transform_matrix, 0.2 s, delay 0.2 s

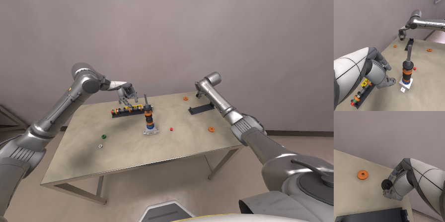R 811 -398 828, 4 9 -100, 96 -29 1, 19, tips 15 26 134, 17 76 135, 7 47 71, -11 45 63. L 616 70 995, -26 -30 -92, -79 61 2, 16, tips 15 -28 135, 17 -73 135, 6 -47 80, -11 -44 71. Base. Camera 137 -16 1403, 68 -13 -72, -19 -98 0
right matrix: 0.290 0.956 0.037 0.811 0.953 -0.292 0.085 -0.398 0.092 0.010 -0.996 0.828; gripper: 0.019; thumb: 0.015 0.026 0.134; index: 0.017 0.076 0.135; middle: 0.007 0.047 0.071; ring: -0.011 0.045 0.063
left matrix: -0.553 -0.793 -0.258 0.616 -0.734 0.609 -0.299 0.070 0.394 0.024 -0.919 0.995; gripper: 0.016; thumb: 0.015 -0.028 0.135; index: 0.017 -0.073 0.135; middle: 0.006 -0.047 0.080; ring: -0.011 -0.044 0.071
base: 0.000 0.000 0.000

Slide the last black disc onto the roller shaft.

right matrix: 0.057 0.998 0.008 0.770 0.994 -0.057 0.096 -0.319 0.096 0.002 -0.995 0.881; gripper: 0.004; thumb: 0.015 0.037 0.132; index: 0.018 0.065 0.133; middle: 0.007 0.048 0.068; ring: -0.011 0.046 0.060
left matrix: -0.338 -0.927 -0.163 0.592 -0.887 0.372 -0.275 0.135 0.316 0.051 -0.948 0.945; index: 0.017 -0.073 0.136; ring: -0.011 -0.044 0.072
